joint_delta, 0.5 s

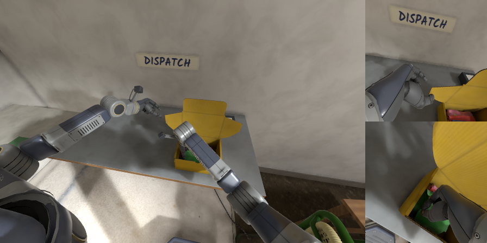R joints -18 47 -36 64 10 -92 44, 511 76 82, -29 -7 -96, 96 5 -29, 0, tips 15 37 125, 16 52 126, 7 45 62, -10 43 56, -22 42 51. L joints 62 79 -86 88 77 -38 62, 623 228 267, 24 -67 -71, -94 -34 0, 24, tips 15 -19 124, 15 -74 125, 6 -43 74, -9 -40 66, -21 -39 60. Torso joints 620. Base. Head 10 42. Camera 116 17 687, 73 13 -67, 17 -98 0

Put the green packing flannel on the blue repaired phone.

R493510516479522485501501t501515495i502487496m500500500r500499500l501499501 L500500500500500500500499t500500500i500500500m499500500r500500500l500500500 B500500500
